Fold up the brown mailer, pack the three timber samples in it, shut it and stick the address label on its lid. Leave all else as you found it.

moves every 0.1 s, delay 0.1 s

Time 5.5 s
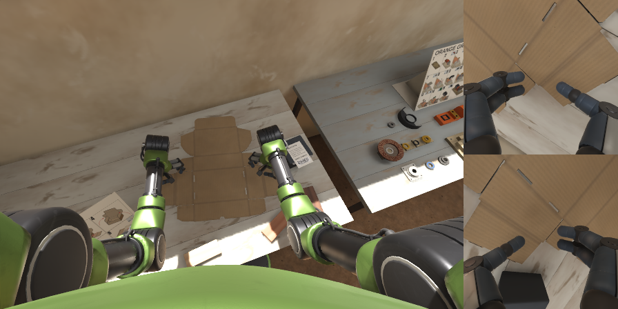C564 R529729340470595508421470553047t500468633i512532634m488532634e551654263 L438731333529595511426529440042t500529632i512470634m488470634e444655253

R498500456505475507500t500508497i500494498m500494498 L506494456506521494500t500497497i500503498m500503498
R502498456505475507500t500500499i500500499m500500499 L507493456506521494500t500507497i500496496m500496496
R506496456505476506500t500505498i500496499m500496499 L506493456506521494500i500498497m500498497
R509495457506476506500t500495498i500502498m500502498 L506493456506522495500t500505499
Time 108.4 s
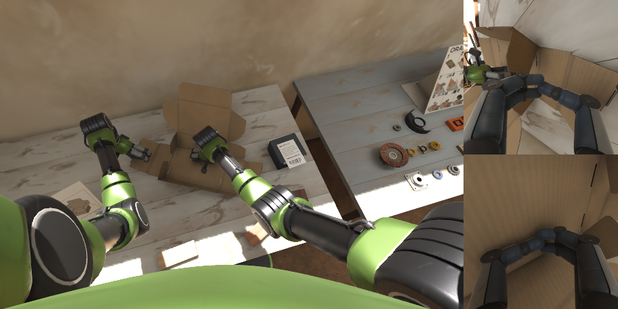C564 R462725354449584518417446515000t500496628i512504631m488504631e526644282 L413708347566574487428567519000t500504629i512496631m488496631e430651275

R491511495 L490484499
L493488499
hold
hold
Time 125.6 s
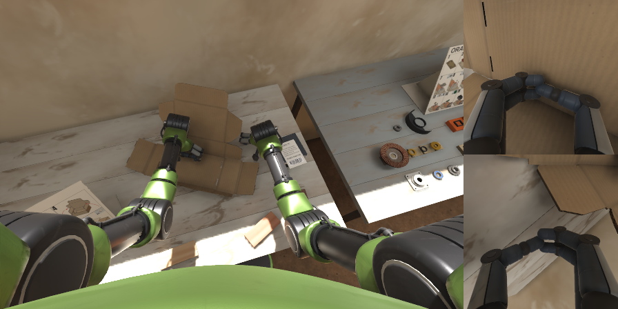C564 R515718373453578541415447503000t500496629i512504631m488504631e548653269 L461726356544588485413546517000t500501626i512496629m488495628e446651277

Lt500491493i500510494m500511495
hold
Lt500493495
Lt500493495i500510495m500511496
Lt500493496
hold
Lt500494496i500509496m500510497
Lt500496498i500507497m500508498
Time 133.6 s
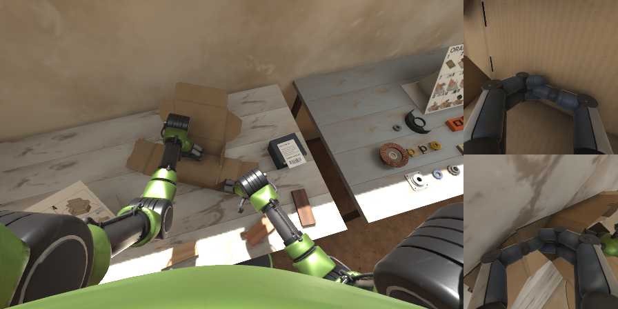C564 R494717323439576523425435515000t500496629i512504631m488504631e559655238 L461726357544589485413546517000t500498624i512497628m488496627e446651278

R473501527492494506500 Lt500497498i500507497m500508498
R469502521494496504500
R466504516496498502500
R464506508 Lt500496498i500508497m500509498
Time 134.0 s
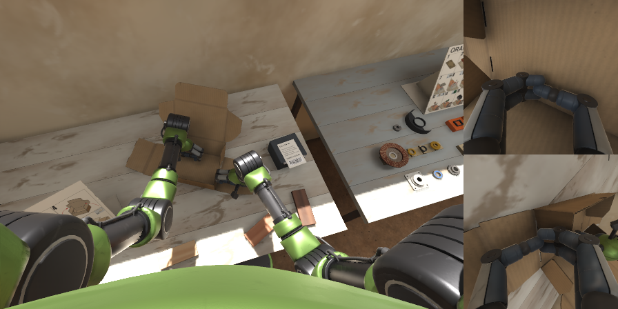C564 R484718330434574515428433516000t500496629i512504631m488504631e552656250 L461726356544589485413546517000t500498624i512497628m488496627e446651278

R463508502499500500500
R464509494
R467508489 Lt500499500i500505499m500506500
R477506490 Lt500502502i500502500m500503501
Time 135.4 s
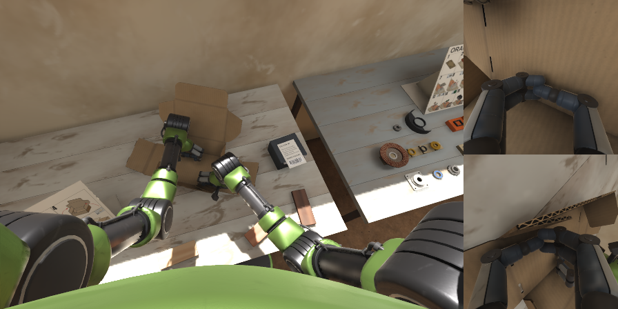C564 R471721327434574515428433516000t500496629i512504631m488504631e547655255 L461726356544589485413546517000t500498624i512497628m488496627e446651278

R529493508
R541491507
R547491502501500500500
R547492495502500499500 Lt500494496
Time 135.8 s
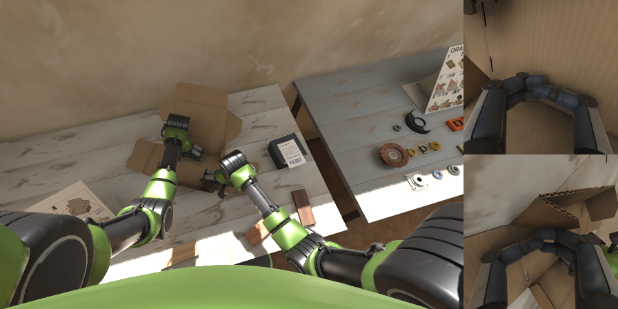C564 R482718329434574515428433516000t500496629i512504631m488504631e551656251 L461726356544589485413546517000t500498624i512497628m488496627e446651278

R547491490503500499500 Li500509496
R545488489 Lm500510497
R542485490
R529488493
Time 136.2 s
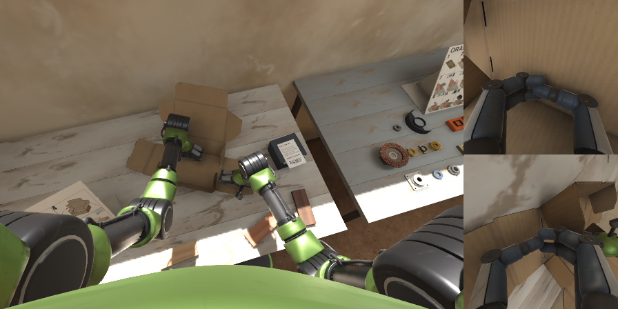C564 R496715326435574517427433514000t500496629i512504631m488504631e557656241 L461726356544589485413546517000t500498624i512498628m488496627e446651278

R515493496
hold
hold
hold
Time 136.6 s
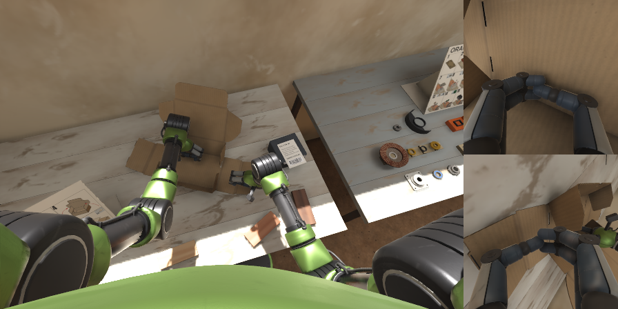C564 R502713325435574517427433514000t500496629i512504631m488504631e558655238 L461726356544589485413546517000t500498624i512498628m488496627e446651278

hold
hold
hold
R499500501
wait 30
R494494504491508506500
R488487508482515513500t500491507i500508506m500508506
R484481512475522519500t500472515i500523512m500523512
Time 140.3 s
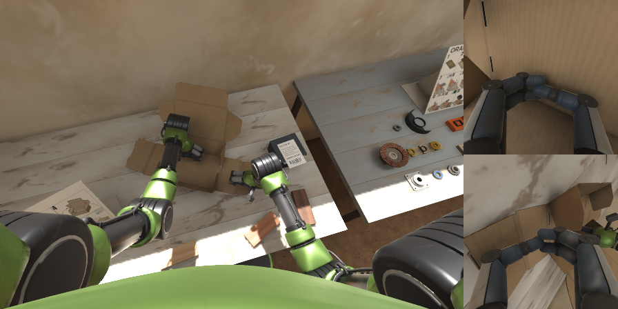C564 R501712325433573516430431520000t500496629i512504631m488504631e556656241 L461726357544589485413546517000t500498624i512498628m488496627e446651278

R482479514473523521500t500460516i500538514m500538514
R482479513472523521500t500459509i500540510m500540510
R482479513472523521500t500473503i500529504m500529504
R481480512472523521500i500516501m500516501
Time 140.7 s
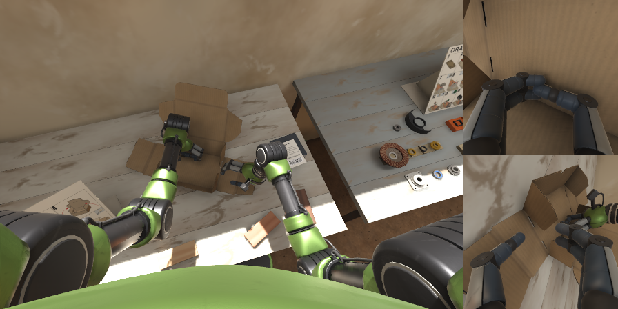C564 R495705329422560515457430557071t500454645i512543646m488542646e554656249 L461726356544589485413546517000t500498624i512498628m488496627e446651278

R480481513472523521500
R479484513472523521500
R477486513472523521500
R476491513472524521500
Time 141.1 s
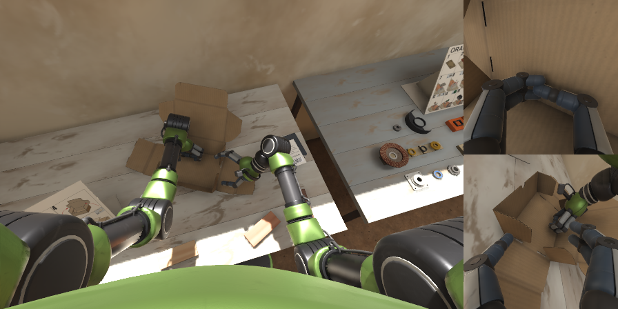C564 R488699333414546520491446584089t500446645i512553647m488553647e553655254 L461726356544589485413546517000t500498624i512498628m488496627e446651278

R474495514472524521500
R473501514472524521500
R474504513474523520500
R478506511478519517500
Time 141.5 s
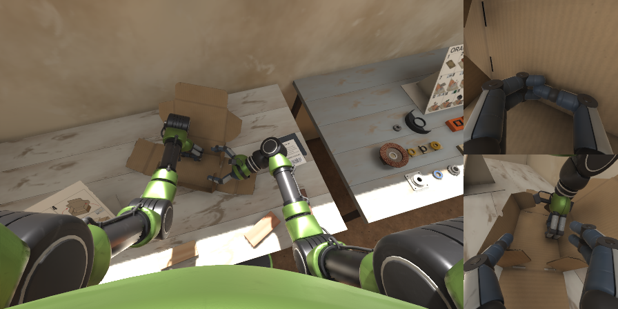C564 R479697339412533533529482594090t500446645i512553647m488553647e552655255 L461726356544589485413546517000t500498624i512498628m488496627e446651278

R484505508484515513500
R491504505491509508500
hold
R498501500499501501500
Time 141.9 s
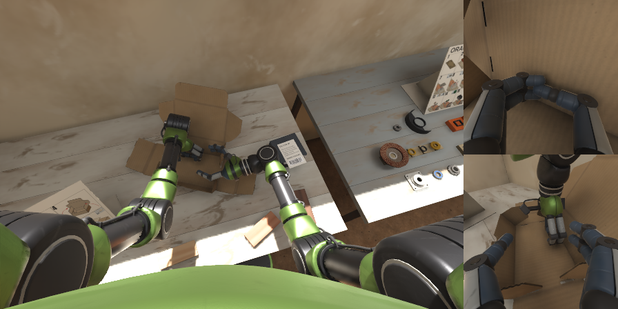C564 R475698341413528540542500591090t500446645i512553647m488553647e552655256 L461726356544589485413546517000t500498624i512498628m488496627e446651278

hold
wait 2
Rt500497500i500503500m500503500
Rt500484498i500516498m500516498
Rt500467492i500529494m500529494
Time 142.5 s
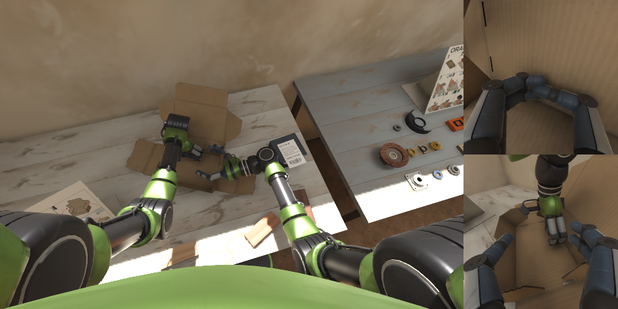C564 R475698341413528541542500591098t500442645i512557647m488557647e552655256 L461726356544589485413546517000t500498624i512498628m488496627e446651278

Rt500459484i500541485m500541485
Rt500468484i500535483m500536483
Rt500480488
Ri500510493
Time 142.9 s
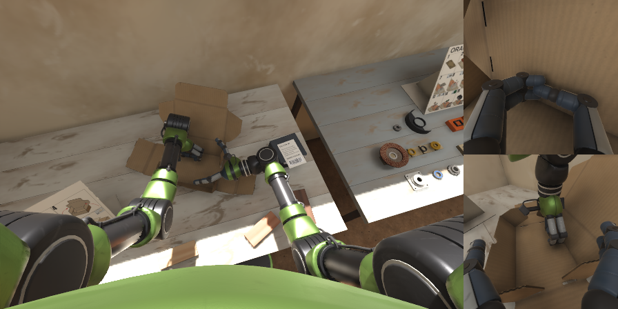C564 R475698341413528541542500591126t500400629i512599631m488599631e552655256 L461726356544589485413546517000t500498624i512498628m488496627e446651278

Lt500495496i500508496m500509497
hold
R500504501499500499500 Lt500496497i500507497m500508498
R501510502499500497500 L498509498t500497499i500506498
R500514501 Lt500498499m500507499
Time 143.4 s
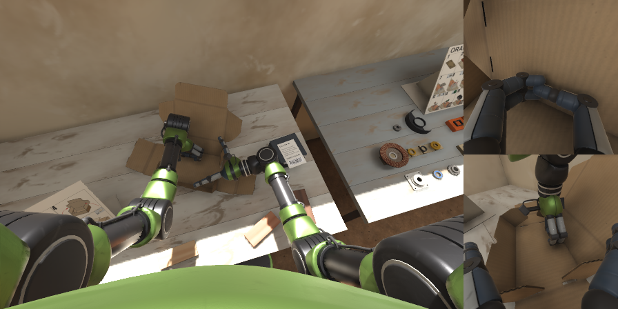C564 R475699341413528540542500591126t500397627i512603628m488602629e552655256 L461726356544589485413546517000t500499624i512498628m488496627e446651278

R499514497499501500500 L498511498t500498500
R498510492501501505500 Li500506499
R497507488503501511500 Li500505499m500507500
R497505486504500512500 Lm500506500
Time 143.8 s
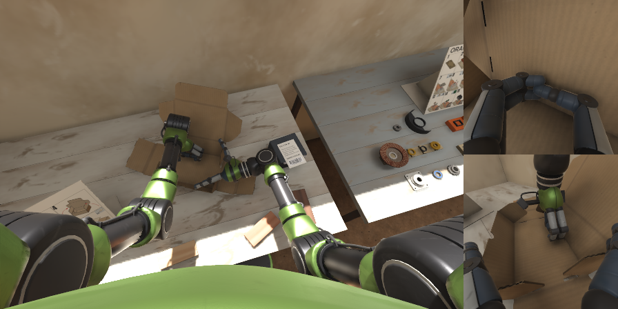C564 R475703339412525541543501590126t500397627i512603628m488603628e552655256 L461727357544589485413546517000t500499624i512497628m488496627e446651278

R496505486 Lt500499500
R496505486500500504500
R496506486
R496507487497500501500m500499501
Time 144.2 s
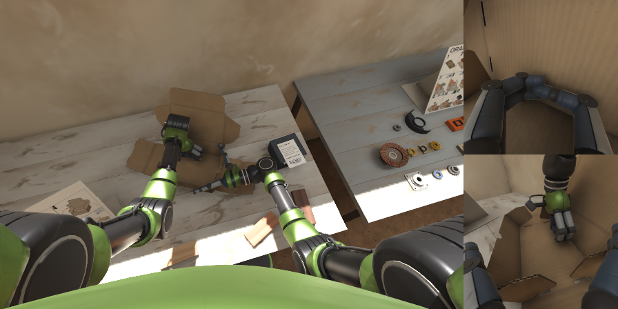C564 R474703335411518542543501590126t500397627i512603628m488603628e552656254 L461727357544589485413546517000t500499624i512497628m488496627e446651279

R496508488496500502500
R498511488497498499500
R501515488499494494500
R505519490504490490500
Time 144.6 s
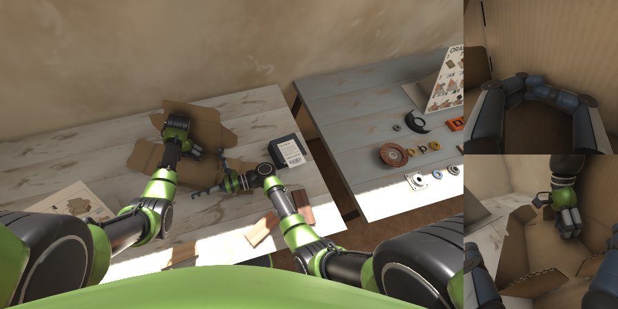C563 R473705331411518541542501591126t500397627i512603628m488602629e553656251 L461727357544589485413546517000t500499624i512497628m488496627e446651279

R506521493509489490500
R506520497511491492500t500501501i500499501m500499501
R505517500509494495500t500504503i500496503m500496503
R505512502505497497500t500507505i500494504m500494505
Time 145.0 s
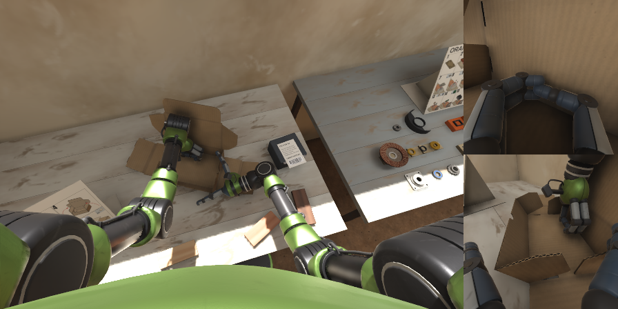C563 R475710329409524535532484593126t500397628i512602629m488603628e553656252 L461727357544589485413546517000t500499624i512497628m488496627e446651279

R504508503t500509506i500493505m500492506
R503506504t500506504i500496503m500494505
R503505504t500507504i500494504m500492506
R503504504496499501500
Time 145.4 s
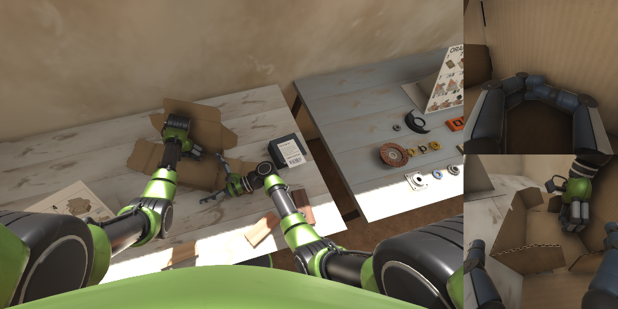C563 R476711329409524535529477593126t500406634i512596634m488599632e553656253 L461727357544589485413546517000t500499624i512497628m488496627e446651279

R503505504t500510505i500490505m500487507
R503505505t500507503i500493503m500490505
R502505505496500501500t500509505i500491504m500487506
R502505504t500506503i500494503m500490505
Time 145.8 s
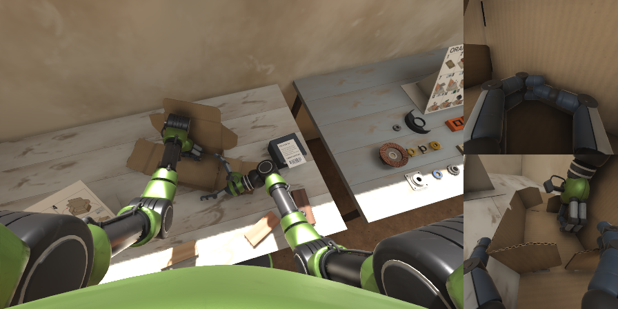C563 R477711330409524534529476593126t500416639i512585639m488589637e553656253 L461727357544589485413546517000t500499624i512497628m488496627e446651279

R502505504496500501500t500507503i500494503m500490505
R502505504t500503502i500497502m500493505
R501506504t500497500i500501501
R501506504496500501500t500497501i500499502m500492506
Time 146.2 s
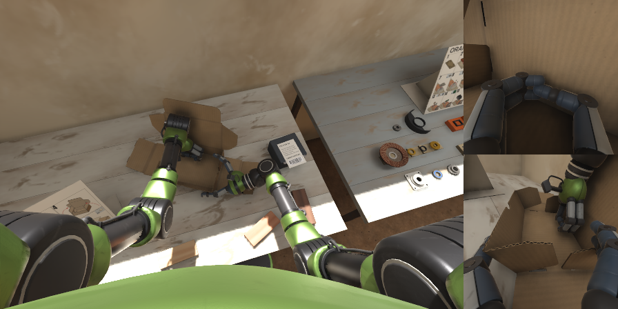C563 R478711331409524535529475593126t500421642i512581641m488585639e553656254 L461727357544589485413546517000t500499624i512497628m488496627e446651279

R502506505m500491506
R502506506t500496498i500496503m500494504
R502506506496499501500t500496497i500496502m500493504
R501506505t500508504m500495502
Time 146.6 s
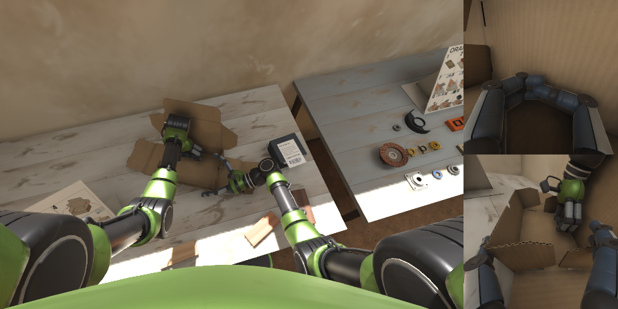C563 R478711332409523535529474592126t500416641i512580644m488582642e552655255 L461727357544589485413546517000t500499624i512497628m488496627e446651279

R502506505t500516507i500494502m500492503
R501506505495500500500t500519508i500492503m500489504
R501507505t500514505
R500507505496500500500t500514504i500489504m500486505
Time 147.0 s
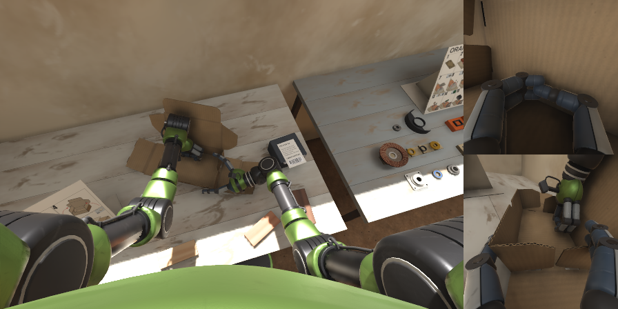C563 R479710333409524534528473592126t500430647i512573646m488576644e552655256 L461727357544589485413546517000t500499624i512497628m488496627e446651279

R500507505t500513502i500489504m500485506
R500508505m500486505
R500508505t500507500i500494501
R500508505495500501500t500506500m500488503
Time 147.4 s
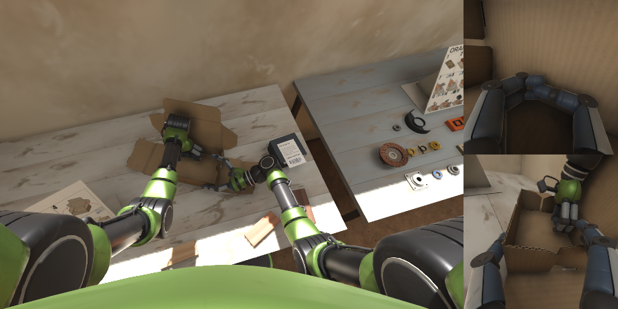C563 R479710334409524535528472592109t500441649i512562650m488571647e552655257 L461727357544589485413546517000t500499624i512497628m488496627e446651279

R500508505i500497500
R500508505495500501500t500507501m500488503
Rt500508501i500498500
Rt500509501
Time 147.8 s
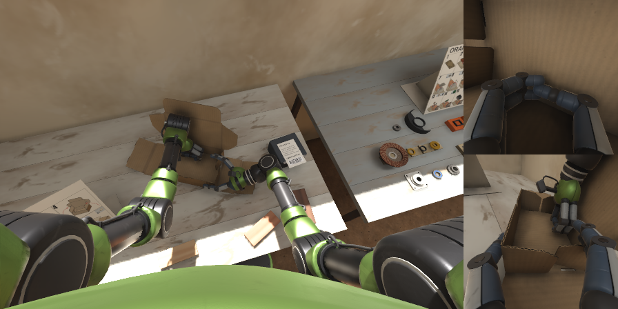C563 R479710335409523535528471592107t500439648i512559650m488568647e552655257 L461727358544589485413546517000t500499624i512497628m488496627e446651280

hold
Rm500489502
hold
hold
Rt500510501i500499500m500489503
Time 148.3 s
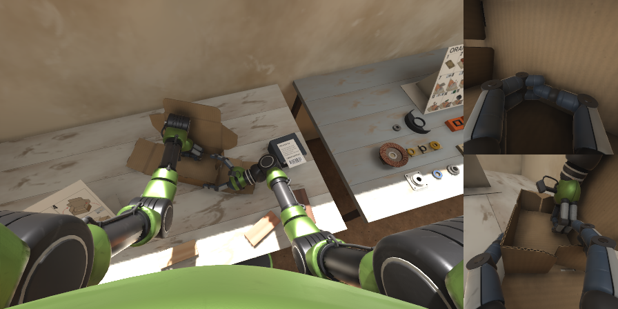C563 R479710335409523534527471592106t500439647i512557650m488567647e552655258 L461727358544589485413546517000t500499624i512497628m488496627e446651280

L498503496
L497489493
L490471485t500502502i500502500m500503501
Rt500511501i500499499m500488502 L480450477499500499500t500513504i500489502m500490502
R501508500i500498499 L465440475500500498500t500528505i500480502m500476502
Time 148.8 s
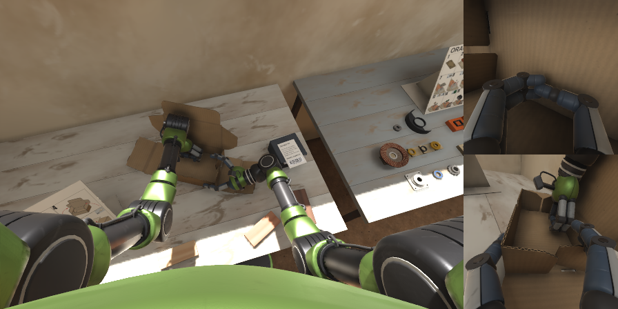C564 R479710335409523535527471592104t500441647i512556650m488569646e553655256 L459719352544588484413546516000t500502626i512497630m488496630e446652272

Rt500510501m500486503 L450441479501500498500t500531504i500476501m500472501
Rt500511501i500498500m500485503 L436452492501500498500
Rt500511500 L426466506i500486500
L420481519501501499500
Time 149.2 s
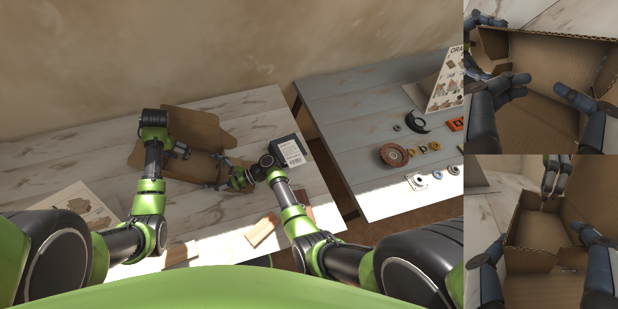C564 R479710335409523535527471592101t500443647i512554649m488569646e552655257 L440702349546588486414548517043t500532630i512473631m488470631e442654269

Rt500508500i500500499m500486503 L419493527
Rt500505501i500503499m500488503 L419505530501500500500
Rt500502500i500505498m500490502 L421516532502500500500
Rt500501500i500506499m500491502 L426529527502500501500
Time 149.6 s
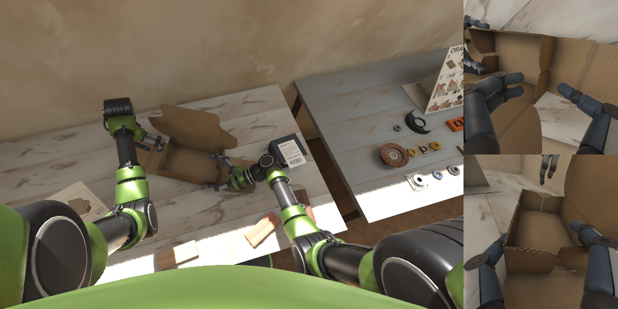C564 R479711335409524535527471592103t500442646i512555648m488569645e552655257 L414702357547587487415549518047t500533630i512468631m488468631e433649281

Rt500499500i500506499m500492502 L433543520503500501500
Rt500499500m500493502 L448547508503500502500
Rt500499500i500503499 L469543495
Rt500499500i500503499m500494502 L487530490
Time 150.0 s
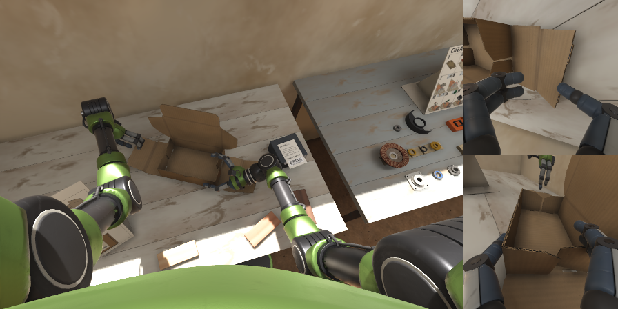C564 R479711335409524535527471592108t500440646i512561647m488570645e553655256 L395716362547588489415548519047t500533630i512468631m488468631e424643289

L497517490
Ri500501500m500493502
Rt500502500i500499500m500491503 L501502499
Rt500504501i500497501m500490503
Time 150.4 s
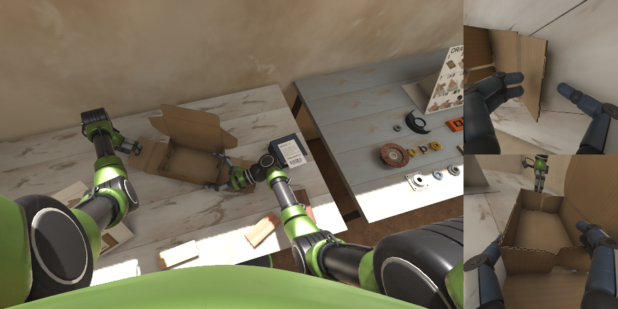C564 R479711335409524535528471592111t500439646i512563647m488570644e553655257 L394720360546588489414547519047t500533630i512468631m488468631e423644288

Rt500505501i500496501m500489503
hold
Rt500503500i500499500m500490503
Rt500502500m500491503
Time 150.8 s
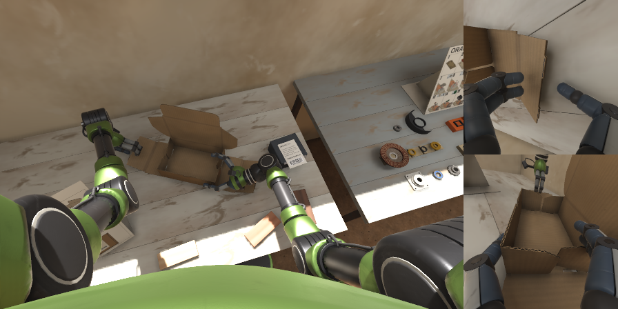C564 R479711335409524535527471592107t500441646i512559648m488570645e553655257 L394720360546588490414547519047t500533630i512468631m488468631e424644288

Rt500501500i500501500
Rt500501500i500502500m500492503
Rt500499500
Ri500502499m500492502
hold
Rt500503501i500499500m500490503
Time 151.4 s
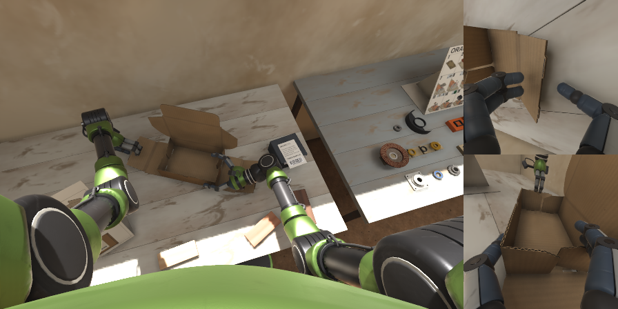C564 R479711335409524535528471592110t500439646i512562647m488570645e553655257 L394720360546588490414547519047t500533630i512468631m488468631e424644288

Rt500504500
Rt500503500m500491503 L502500500
R501508498 L508504503
R501509498t500501500i500501499m500492502 L514507506
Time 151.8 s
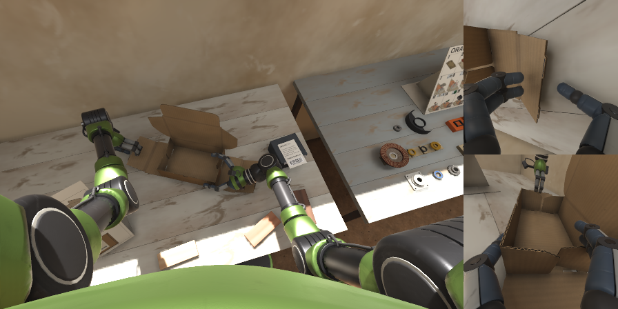C564 R479711335409524535528471592108t500440646i512560647m488570645e553655257 L395720360546588490414547519047t500533630i512468631m488468631e424644288

L518506505500501498500
R502509498t500499500 L518502501499500496500
Ri500502500m500492503 L518499498499500494500
L517496496498500492500
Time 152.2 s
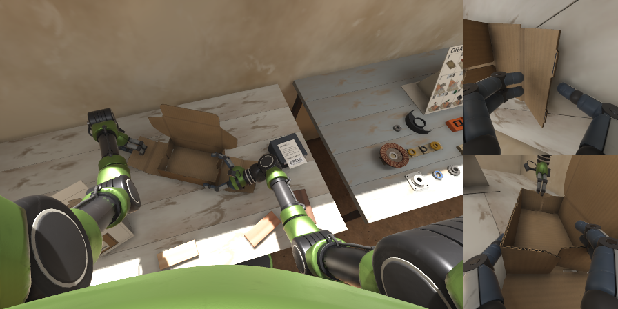C564 R479711335409523535527471592109t500439646i512561647m488570644e552655257 L400722361548587489415549519047t500533630i512468631m488468631e425644288

L513487497498500491500
L508478498498500489500
Rt500501500i500499500 L505472498497500488500
Rt500502501m500490503 L506470497497500487500
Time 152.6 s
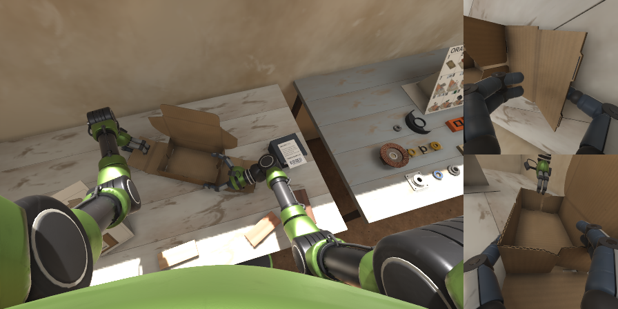C564 R479711335409524535527470592112t500438646i512563647m488571644e553655257 L404717360557581487421558518047t500533630i512468631m488468631e424644289

Rt500503501 L509470496497500487500
L512470495497500487500
Ri500499500 L515471494497500489500
Rt500503500 L518472494498500492500
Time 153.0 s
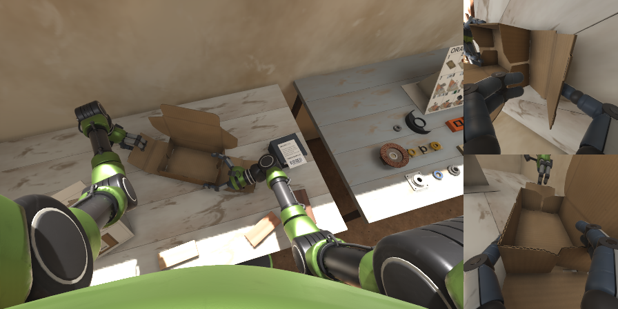C564 R479711335409524535527470592110t500439646i512562647m488571644e553655257 L407707359568572485430570516048t500533630i512468631m488468631e422643289

L521473493498500494500t500500499
L525474492498499495500
Rt500501500 L528475491498499494500
Ri500501500m500491503 L530476490498498493500
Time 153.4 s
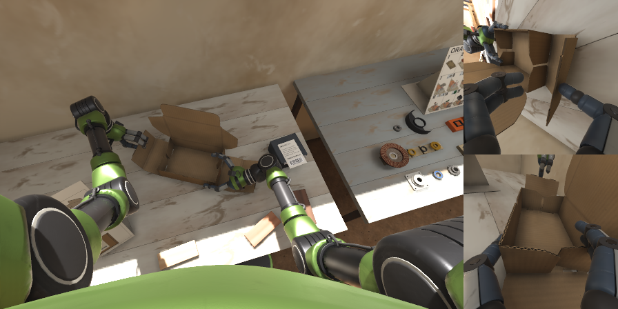C564 R479711335409524535527470591109t500440646i512561647m488571644e553655257 L414698356573566484435575514049t500534629i512468631m488468631e425646286

L533479489498497492500
Rt500500501 L535481489498497491500t500498500
L537486489498497491500
L538489488498497491500
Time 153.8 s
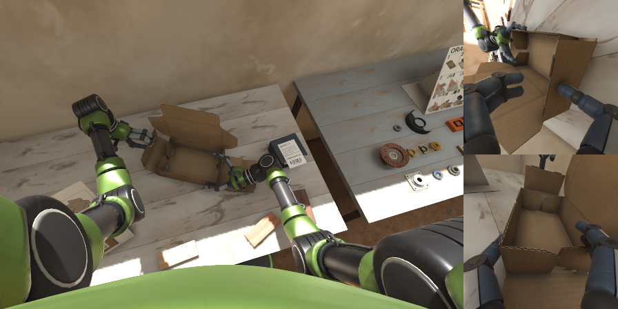C564 R479711335409524535527470592111t500438646i512562647m488571644e553655257 L426691352580559485442581511048t500533629i512468631m488468631e429648281

Rt500502500i500499500m500490503 L538494488499497491500
Rt500506501i500497501m500487504 L537497489499497491500
Rt500510501i500494501m500485504 L531501491499496491500
Rt500508501i500495501m500486504 L524503494498496491500
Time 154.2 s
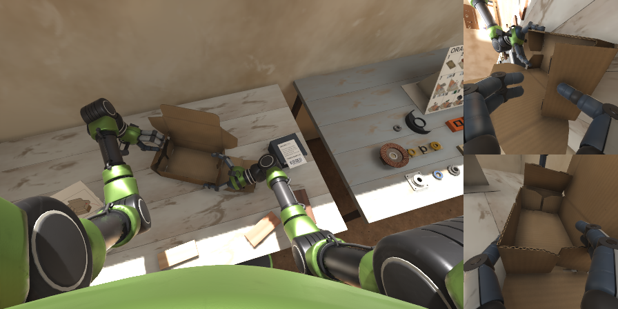C564 R479711335409524535527470592109t500440646i512561647m488571644e552655257 L437689349585552487449586508047t500532629i512468631m488468631e433651276

Rt500505500i500498500m500487503 L517506496498496491500t500500501
Rt500502500i500501500m500488503 L513507498499497491500t500501501
Rt500501500i500502500m500489503
Rt500499500i500503500m500490503 L505503499500498496500
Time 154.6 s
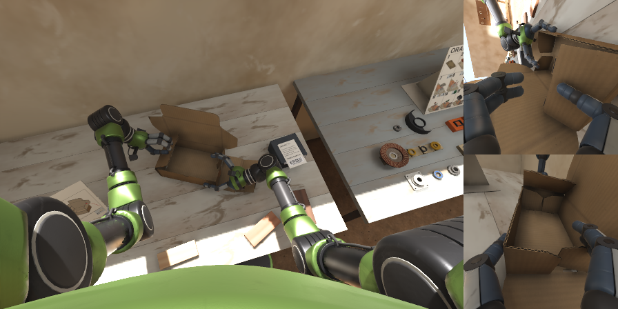C564 R479711335409524535527470591105t500442646i512558648m488571644e553655257 L443690348590543490457590505047t500532629i512468631m488468631e434652273

hold
Ri500502499m500491503
Ri500502499
Rt500500499 Lt500502501
